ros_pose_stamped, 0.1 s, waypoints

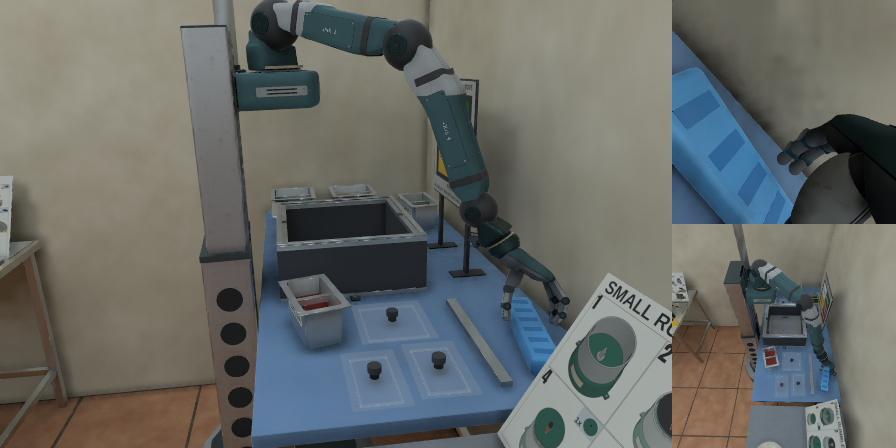R 503 -426 832, -15 -32 -94, 95 -29 -5, 76, tips 15 1 124, 24 92 126, 6 92 125. Base. Camera -16 -1263 1326, 15 94 -30, 99 -17 -4
pose: {position: {x: 0.5026, y: -0.4257, z: 0.8323}, orientation: {x: 0.789, y: 0.588, z: -0.156, w: 0.084}}
gripper: {position: 0.0758}
thumb: {thumb_x: 0.0150, thumb_y: 0.0013, thumb_z: 0.1244}
index: {index_x: 0.0236, index_y: 0.0918, index_z: 0.1258}
middle: {middle_x: 0.0061, middle_y: 0.0925, middle_z: 0.1253}
base: {forward: 0.0000, left: 0.0000, turn_left: 0.000}

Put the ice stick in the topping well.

pose: {position: {x: 0.5036, y: -0.4265, z: 0.8046}, orientation: {x: 0.792, y: 0.585, z: -0.153, w: 0.083}}
gripper: {position: 0.0759}
thumb: {thumb_x: 0.0152, thumb_y: 0.0008, thumb_z: 0.1243}
index: {index_x: 0.0237, index_y: 0.0919, index_z: 0.1258}
middle: {middle_x: 0.0060, middle_y: 0.0927, middle_z: 0.1253}
base: {forward: 0.0008, left: 0.0000, turn_left: 0.000}
